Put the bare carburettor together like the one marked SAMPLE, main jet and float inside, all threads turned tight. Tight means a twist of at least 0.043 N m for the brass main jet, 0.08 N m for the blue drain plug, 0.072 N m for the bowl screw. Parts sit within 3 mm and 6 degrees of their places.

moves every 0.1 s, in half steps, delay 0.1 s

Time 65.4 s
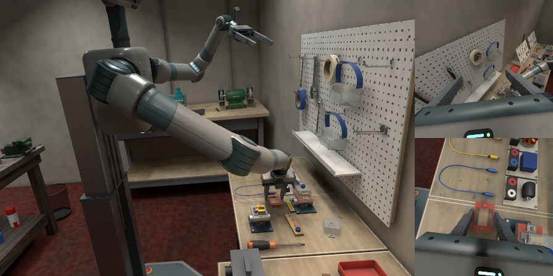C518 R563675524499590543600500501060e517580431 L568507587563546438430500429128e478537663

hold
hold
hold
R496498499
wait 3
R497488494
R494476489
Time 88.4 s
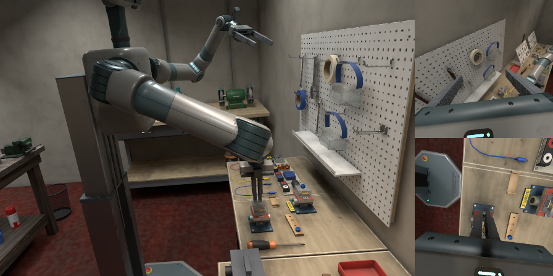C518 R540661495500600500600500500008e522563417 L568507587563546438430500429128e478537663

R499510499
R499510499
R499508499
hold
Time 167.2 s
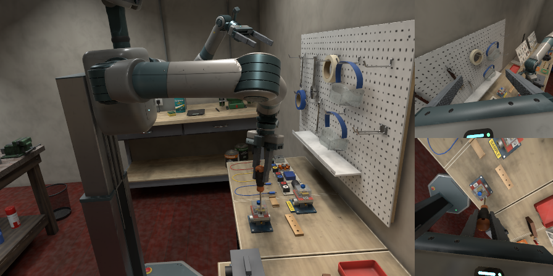C518 R540625476485598486571501430032e528524411 L568507587563546438430500429128e478538663

R498502496500584500500
R497502497500614500500
R499500499500634500500e478514453
R497500497500642500500
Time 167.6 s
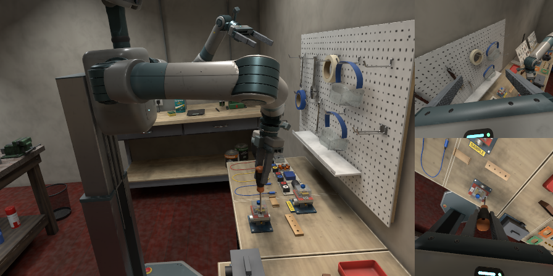C518 R540625475480598497521502402032e525525404 L568508587563546438430500429128e478538663

R497500497499644499500e472500445
R497500497500642500500
R499500499500636500500
R500500497500632500500e472502456
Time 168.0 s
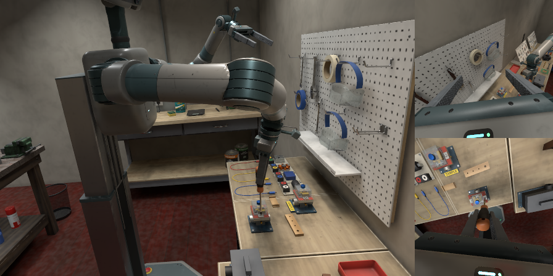C518 R540625475485598513442501419032e520526394 L568507587563546438430500429128e478538663

R499500499500626500500
R499500499500620500500
R499500499500616500500e476528467
R499500499500614500500
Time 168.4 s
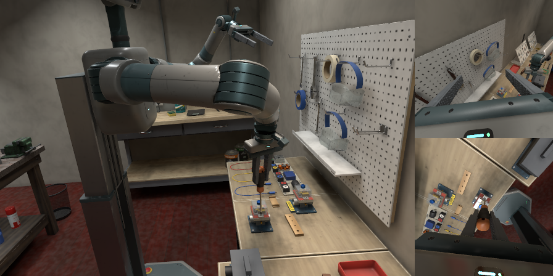C518 R540625475495598519405501469032e517526389 L568507587563546438430500429128e477537664

R500500497500614500500
R500500497500614500500
R500500497500616500500
R499500499500616500500
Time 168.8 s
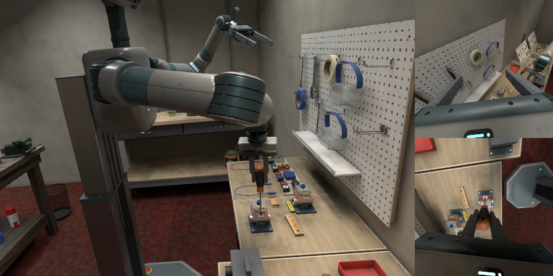C518 R540626475509598517409501542032e514532385 L568507587563546438430500429128e478537664

R499500499500618500500
R497500497500622500500
R499500499500626500500e519540536
R497500497500632500500
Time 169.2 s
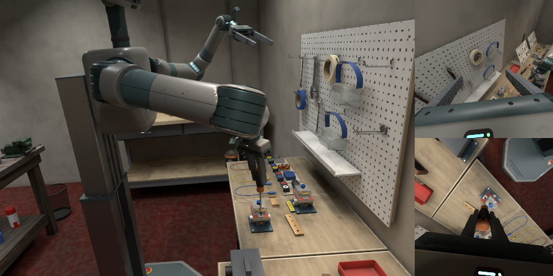C518 R540626475518598507458501591032e515539389 L568507587563546438430500429128e478537664

R499500499500636500500e527540554
R499500499500640500500
R499500499500642500500
R499500499500642497500e520542553
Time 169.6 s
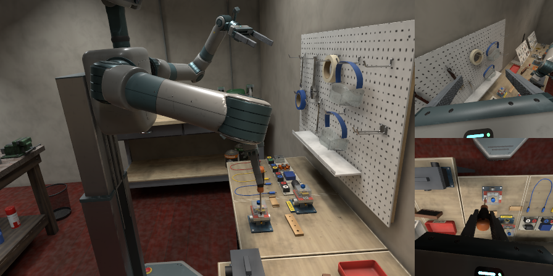C518 R540626476517598491536502593032e519546398 L568507587563546438430500429128e478537663

R496500499500626497500
R496500499500604497500
R497500497501568499500
hold
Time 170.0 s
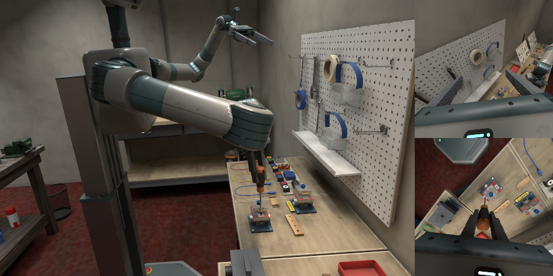C518 R540626476509598482585502553032e521551404 L568507587563546438430500429128e478538663

hold
hold
R499500499500500500500
hold
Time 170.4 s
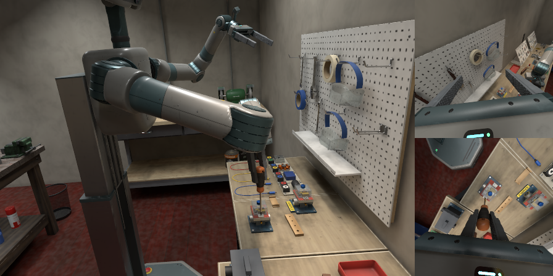C518 R540626475508598482588501548032e521552404 L568507587563546438430500429128e478538663

hold
R499496499
R499492499500494500500
R497488497500472500500
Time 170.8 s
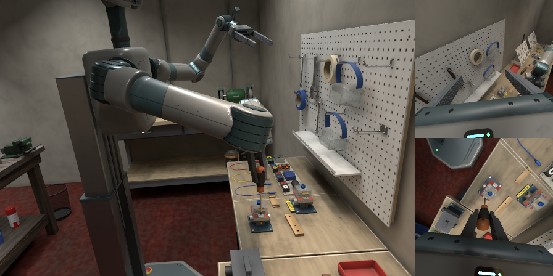C518 R540625476508598481587502549032e521551404 L568508587563546438430500429128e478538663

R497488497500444500500e501474487
R497492497500408500500e496466475
R497496497500380500500e490460461
R497498497500364500500
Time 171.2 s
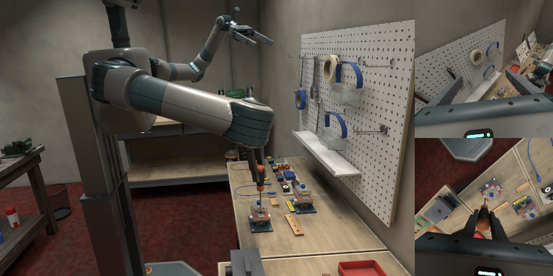C518 R540624476514598485565502576032e521548402 L568507587563546438430500429128e478538663

R498498496500360500500
R498498496500360500500e475458442
R497498497500362500500e479442449
R499496499501366499500
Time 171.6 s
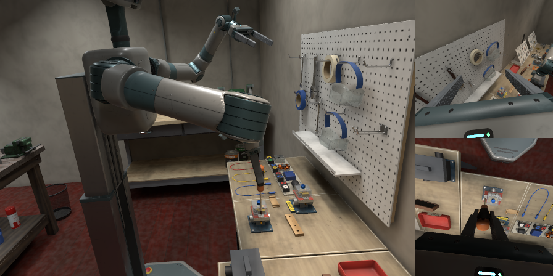C518 R540624475520598500490502599032e518542394 L568507587563546438430500429128e477537664

R499496499500372500500
R499498499500378500500e486456471
R500498497500382500500
R500498497500384500500
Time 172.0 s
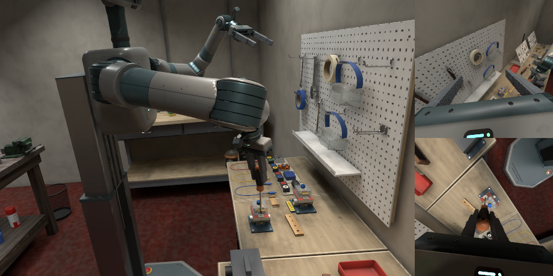C518 R540624475513598515420502560032e514531386 L568507587563546438430500429128e478538664

R499496499500384500500
R499498499500384500500
R500496500501386499500
R499498499501386499500e518484525
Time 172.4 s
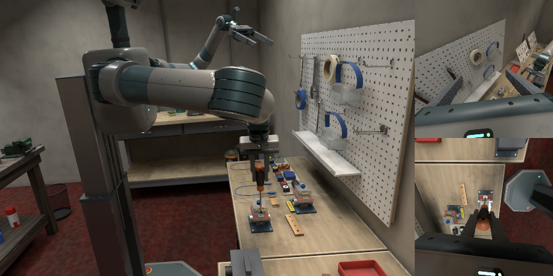C518 R540624475502598520400501505032e514528386 L568507587563546438430500429128e478538663

R499498499501384499500
R499498499500380500500
R497498500500376500500
R497498500500370500500e532502551
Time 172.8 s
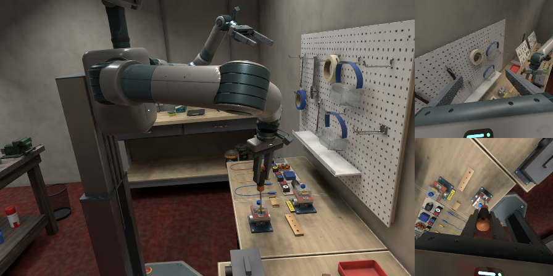C518 R540624475489598517419501441032e517526389 L568507587563546438430500429128e478538663

R499498501501364499500
R499498499501360499500e537496566
R497498500500358500500
R499498499500356500500
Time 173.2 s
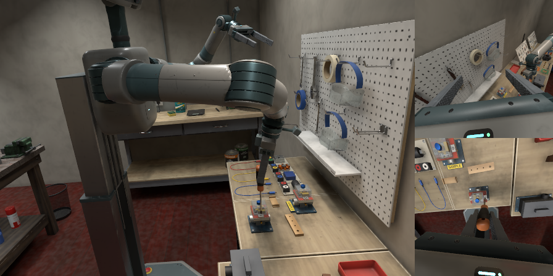C518 R540624475479598503495501400032e524526401 L568507587563546438430500429128e477537664

R497498500500360500500e527496557
R497500500500380500500
R496502499500406500500
R497506497500444500500
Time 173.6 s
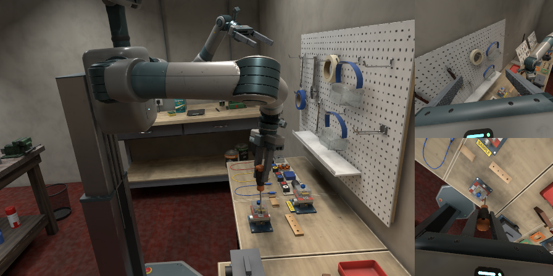C518 R540624476482598489558501418032e527525408 L568507587563546438430500429128e477537664

R497508497500476500500
R498506496501514501500e500504500
R500504497501546499500
R498502496501584499500
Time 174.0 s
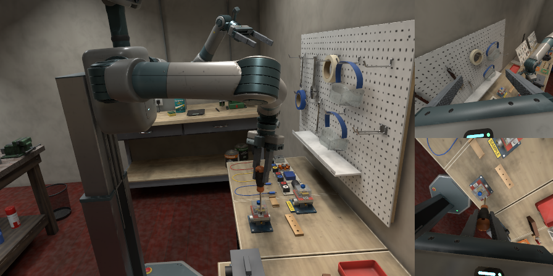C518 R540625476483598488564502423032e528525409 L568507587563546438430500429128e477537664

R497502497501614499500e481514458
R498500496500632500500
R500500497500640500500e473506446
R499500499500642500500
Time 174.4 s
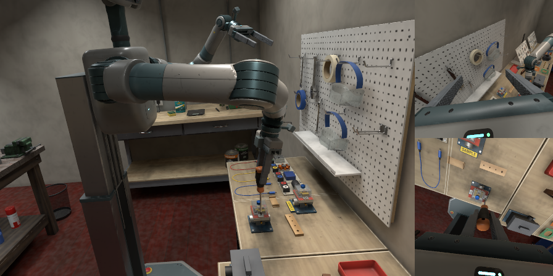C518 R540626475479598500511502401032e525527404 L568507587563546438430500429128e477537664

R499500499499640499500
R499500499499636499500e469504448
R500500497500632500500
R498500496500626500500e474498460
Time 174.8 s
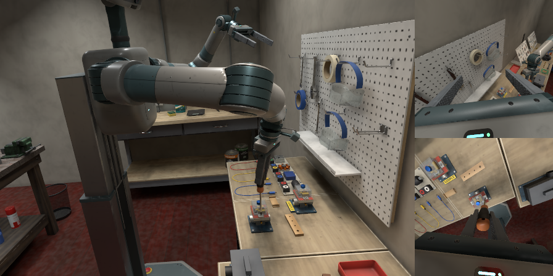C518 R540626475487598516428501430032e519528392 L568507587563546438430500429128e478538663

R498500496500622500500
R499500499500618500500e474532469
R499500499500618500500e464580465
R497500500500620500500e457618469
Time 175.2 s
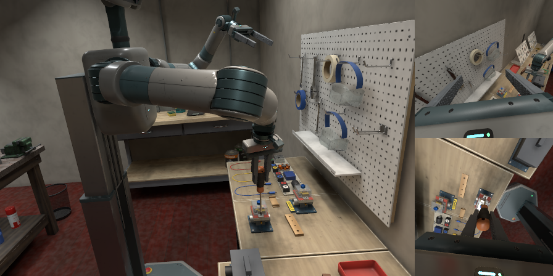C518 R540626475498598520401501484032e515528387 L568507587563546438430500429128e478538663

R499500499501626499500e452644481
R499500499503632500500e453656501
R500500497503634500500e462640515
R500500497503632500500
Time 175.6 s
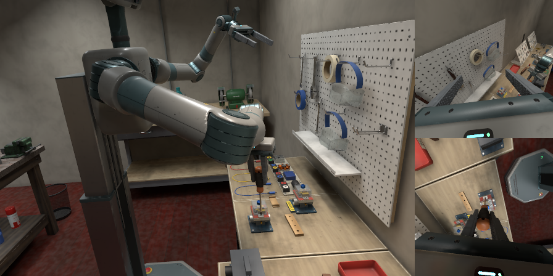C518 R540626475512598515415502553033e508549383 L568507587563546438430500429128e478537664

R501500499503616500500
R500500500501596499500
R500500500503564497500
R501500499503536497500
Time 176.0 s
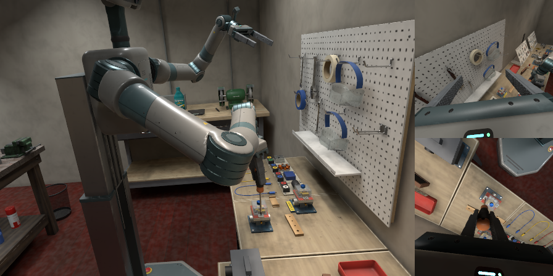C518 R540626475518598505462502593033e507563388 L568507587563546438430500429128e478537663

hold
hold
R500500497500506497500
hold
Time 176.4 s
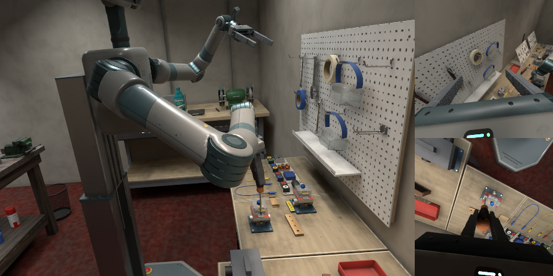C518 R540626475519598505470501596033e507565390 L568507587563546438430500429128e478538663

hold
hold
R501494499
R501484499
R501464499
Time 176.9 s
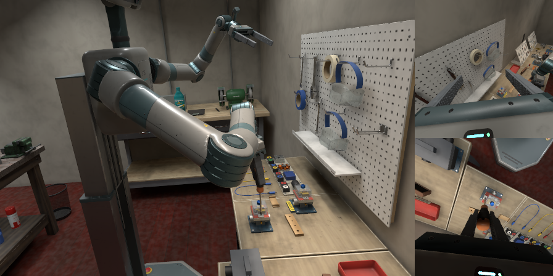C518 R540626475519598504471501596033e507565390 L568507587563546438430500429128e478538663

R501444499500502497500
R500424500500494497500
R493420505500480497500
R493454510500458500500
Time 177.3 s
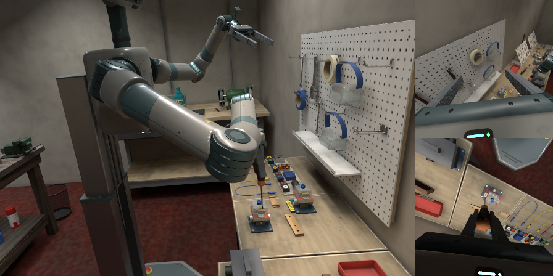C518 R540616476520598505468502595033e509560390 L568507587563546438430500429128e477537664

R499472516500442500500
R502484518499426501500
R501490520500418500500
R498492520500414500500
